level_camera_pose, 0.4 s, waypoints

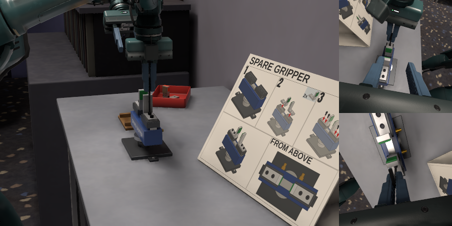R -50 353 1279, 0 100 0, 98 0 20, 5. L -106 276 1407, 22 58 -78, -96 1 -27, 42. Base. Camera 541, 0 31 95, 100 0 0
R487588570500600500598500520005 L474569602522558422404501473042 B500500500

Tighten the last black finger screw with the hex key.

R487586570501600500574499567000
